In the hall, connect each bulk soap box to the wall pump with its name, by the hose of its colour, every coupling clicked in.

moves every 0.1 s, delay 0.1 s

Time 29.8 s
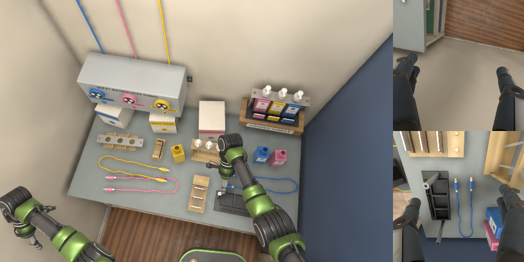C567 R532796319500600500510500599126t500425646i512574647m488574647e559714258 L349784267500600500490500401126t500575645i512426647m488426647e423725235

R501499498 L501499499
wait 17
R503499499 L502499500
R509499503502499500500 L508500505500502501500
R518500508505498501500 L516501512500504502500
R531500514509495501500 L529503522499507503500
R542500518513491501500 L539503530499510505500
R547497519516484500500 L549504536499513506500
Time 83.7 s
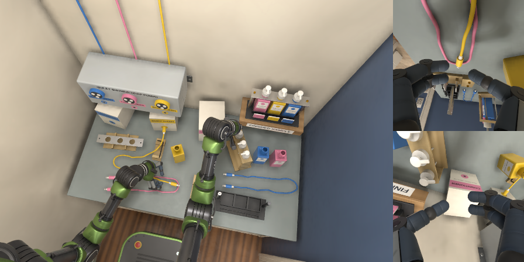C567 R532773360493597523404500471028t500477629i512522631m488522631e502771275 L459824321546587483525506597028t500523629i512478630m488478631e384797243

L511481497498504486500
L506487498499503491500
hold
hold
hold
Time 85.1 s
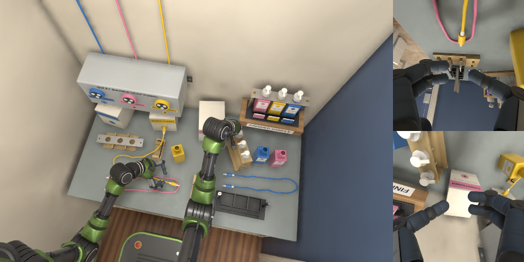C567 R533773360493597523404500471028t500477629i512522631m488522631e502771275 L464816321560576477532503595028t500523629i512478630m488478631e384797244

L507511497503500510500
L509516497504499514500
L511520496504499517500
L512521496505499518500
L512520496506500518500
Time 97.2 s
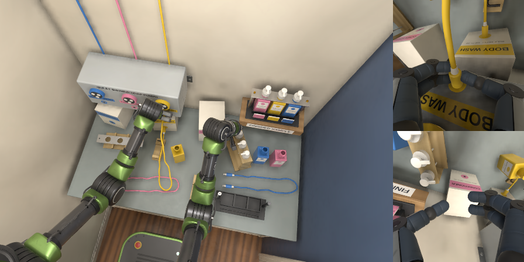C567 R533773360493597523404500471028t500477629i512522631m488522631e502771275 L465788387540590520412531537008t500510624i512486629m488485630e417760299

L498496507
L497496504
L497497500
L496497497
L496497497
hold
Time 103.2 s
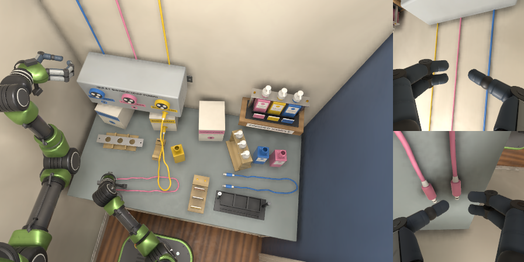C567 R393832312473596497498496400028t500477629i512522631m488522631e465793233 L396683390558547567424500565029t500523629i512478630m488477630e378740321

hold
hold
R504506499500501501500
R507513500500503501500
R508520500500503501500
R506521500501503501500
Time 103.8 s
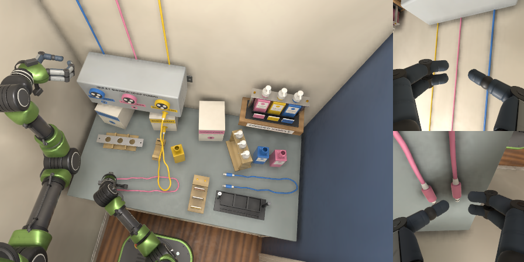C567 R394834312472596497497496400028t500477629i512522631m488522631e466793233 L396683390558547567424500565029t500523629i512478630m488477630e378740321

R503520499
R501517499
R500510499
R501505499
R501501499500500500500
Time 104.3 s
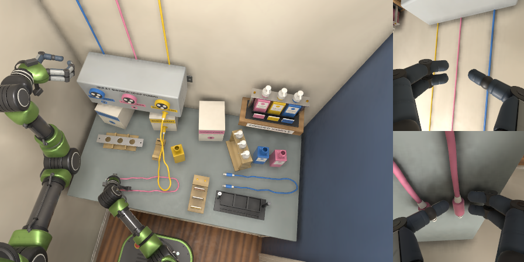C567 R395843313471596499494497400028t500477629i512522630m488522631e468794232 L396683390558547567424500565029t500523629i512478630m488477630e378740320

hold
hold
R501502499t500505500i500496501m500495500
R501503499
R501505499i500496501m500495500
R501505499t500504501i500496501m500495500
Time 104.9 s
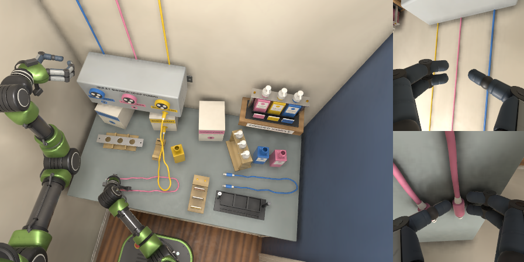C567 R395843313471596499494497400021t500481629i512519630m488518631e468794232 L396683390558547567424500565029t500523629i512478630m488477630e378740320

R501505499t500504501i500496501m500495500
Rt500504501i500496501m500495500
Rt500499501i500496502m500500499
Ri500496501m500500499
Ri500496501
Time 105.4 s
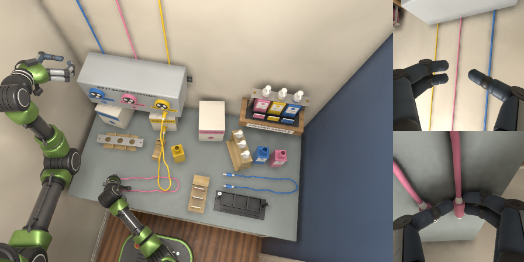C567 R395843313471596499494497400014t500484629i512514629m488516631e468794232 L396683390558547567424500565029t500523629i512478630m488477630e378741320

Ri500496501
Ri500501501
Rt500510495i500495498m500492497
R501500498t500519486i500488493m500485491
R501495498t500524480i500482489m500480487
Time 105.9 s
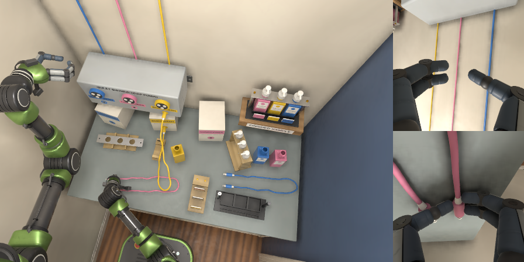C567 R395843313471596499494497400010t500486628i512512628m488514630e468794232 L396683390558547567424500565029t500523629i512478630m488477630e378741320

R501488498m500480487
R501481499t500520485i500482490m500481488
R501477499t500516490i500485492m500483491
R501475499t500513493i500486493m500485492
R500476499
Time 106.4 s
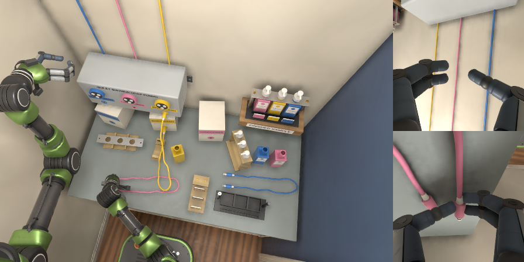C567 R395837313471596499494497400008t500488625i512512629m488514630e467794232 L396683390558547567424500565029t500523629i512478630m488477630e378740321

R500479499
R500486499
hold
L501499498
hold
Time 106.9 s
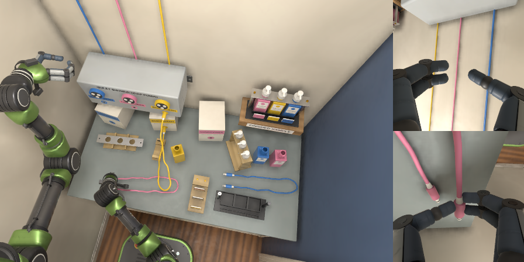C567 R395830313471596499494497400008t500488625i512512630m488514630e467793233 L396683390558547567424500565029t500523629i512478630m488477630e378740321

hold
R504491497500501500500
R509482495
R519471489500503500500
R529463484500505500500
R537457479500506500500
R541455477500507499500t500516489i500484491m500483490
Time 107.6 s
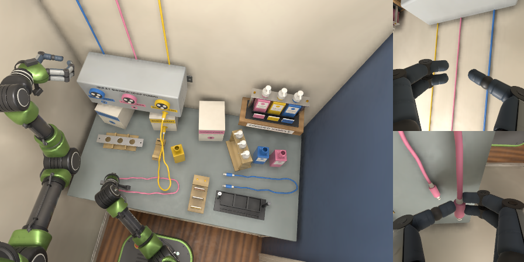C567 R402820309471596500490497401008t500488625i512512630m488514630e471795229 L396683390558547567424500565029t500523629i512478630m488477630e378740320

R542454477499507499500t500518487i500482490m500481489
R543454478499507499500t500520485i500481488m500479487
R545455480499508499500
R547457483500509499500t500520485
R551461489500511499500
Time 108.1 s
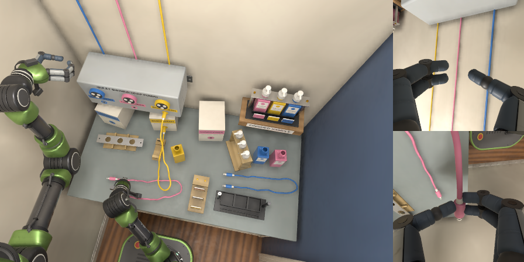C567 R418802300472596503480497402008t500489625i512512630m488514631e475796225 L396683390558547567424500565029t500523629i512478630m488477630e378740320

R555466495499512499500
R558473504499515499500
R560481513499517499500
R560490522500518499500
R558498528500519499500
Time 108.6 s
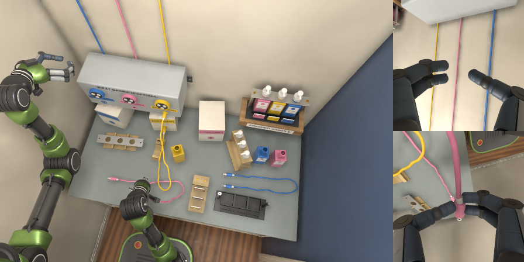C567 R444788301473596508459496409007t500489625i512512630m488514631e479796227 L396683390558547567424500565029t500523629i512478630m488477630e378740320

R555505533500519499500
R552510537500519499500
R549514539500519499500
R548516539501519499500
R548519538501519498500
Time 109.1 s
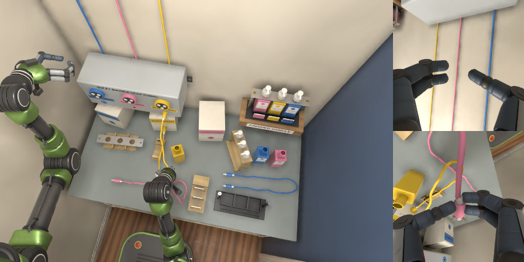C567 R466790314476596514437496423007t500489625i512512630m488514631e482795232 L396683390558547567424500565029t500523629i512478630m488477630e378740320

R548521538501519497500
R547524536501520497500
R546526535501520496500
R546529533501520495500
R545532531501520494500
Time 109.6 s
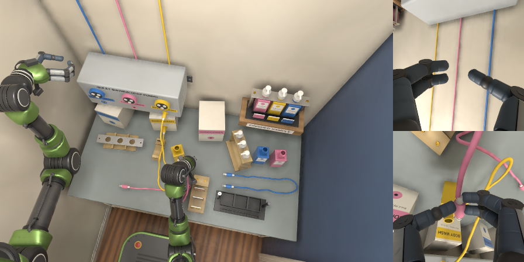C567 R489801333485597521415499447007t500489625i512512630m488514631e486793240 L396683390558547567424500565029t500523629i512478630m488477630e378740320

R544536528501520493500
R543540526501520492500
R542542524501521491500
R540542523501520491500
R536540523500518492500
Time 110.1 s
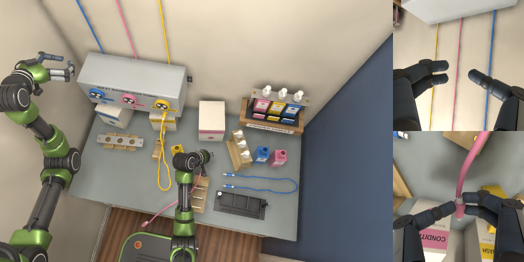C567 R509818345503597523403508476007t500489625i512512630m488514631e488791246 L396683390558547567424500565029t500523629i512478630m488477630e378740320

R531535524500516493500
R522527525500512494500
R514519524501507496500
R507511522501503498500
R504506519t500518488i500483490m500481489
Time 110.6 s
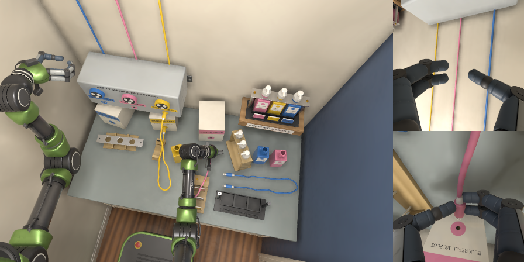C567 R520831355515597520402516494007t500489625i512512630m488514631e489786256 L396683390558547567424500565029t500523629i512478630m488477630e378740320

R501502512t500515491i500485492m500484491
Rt500514492i500486492m500485491
hold
hold
hold
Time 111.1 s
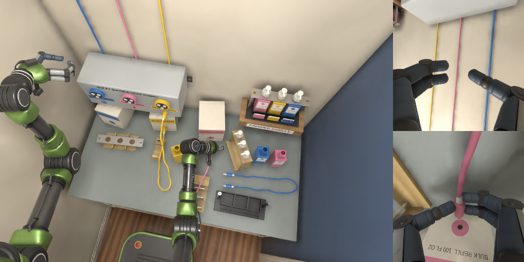C567 R521833360516597521402517495008t500488626i512512630m488514631e490783261 L396683390558547567424500565029t500523629i512478630m488477630e378740320

hold
R500500499
hold
hold
hold
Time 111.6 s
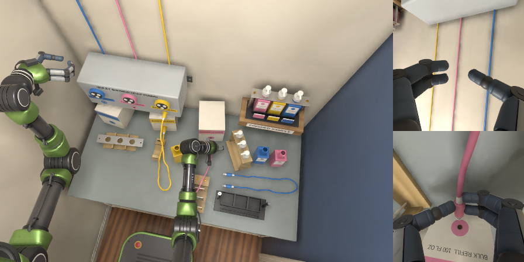C567 R521833360515597521402517495008t500488626i512512630m488514631e490784261 L396683390558547567424500565029t500523629i512478630m488477630e378740320

hold
hold
hold
hold
R500498505
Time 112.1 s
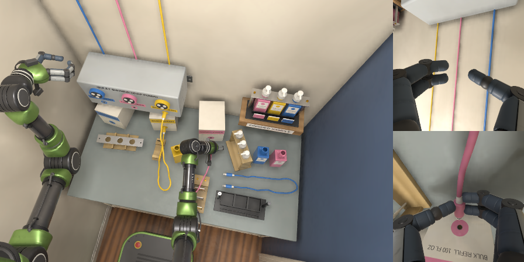C567 R521833360515597521402517495008t500488626i512512630m488514631e490784261 L396683390558547567424500565029t500523629i512478630m488477630e378740320

R499497510
R499496514500500499500
R499498514
R500498513
R500499511
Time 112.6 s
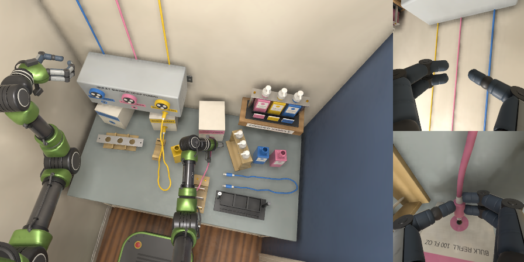C567 R521832365516596521402518495008t500488626i512512630m488514631e489781265 L396683390558547567424500565029t500523629i512478630m488477630e378740320

R501498510501500500500
R501499509
R501499510
R501499511501500500500t500516489i500485491m500484490
R501498513502500500500t500518487i500483490m500482489
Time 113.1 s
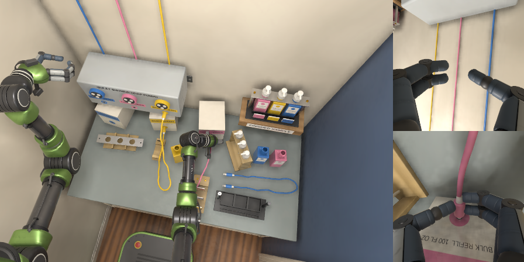C567 R521832370516596521402518495008t500488626i512512630m488514631e490776271 L396683390558547567424500565029t500523629i512478630m488477630e378740320

R501498513t500520485i500481488m500480487
R501498515t500521484i500480487m500479486
R501498518
R500498518
R500497517502500500500
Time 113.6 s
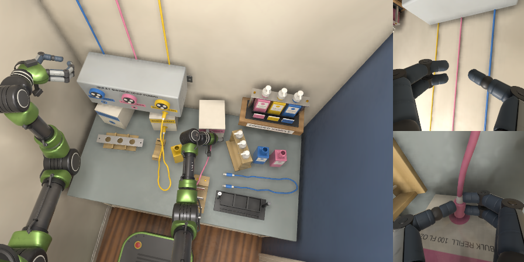C567 R522833373516596522402518496007t500489625i512512630m488514631e490773275 L396683389558547567424500565029t500523629i512478630m488477630e378740320

R500498512
hold
hold
R501497509
hold
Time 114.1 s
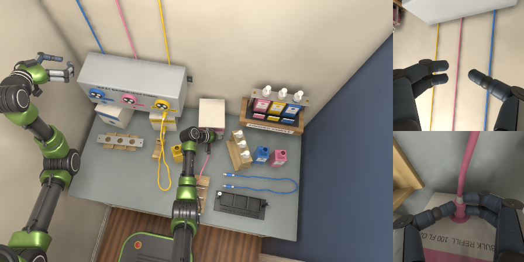C567 R521833375516596523402518495007t500489625i512513630m488514631e490772276 L396683389558547567424500565029t500523629i512478630m488477630e378741320

R501497509
R501497511
R501497513
R502497514
hold
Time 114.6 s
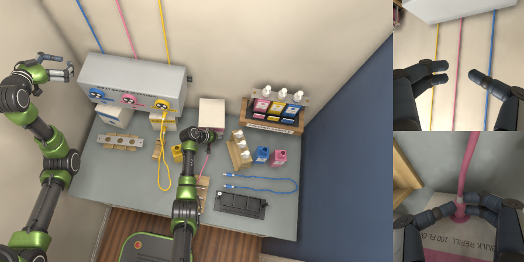C567 R521833375516596523402518496007t500490624i512513630m488515630e490771277 L396683389558547567424500565029t500523629i512478630m488477630e378740320

hold
hold
R502497511
R502497508t500519487
R502497505
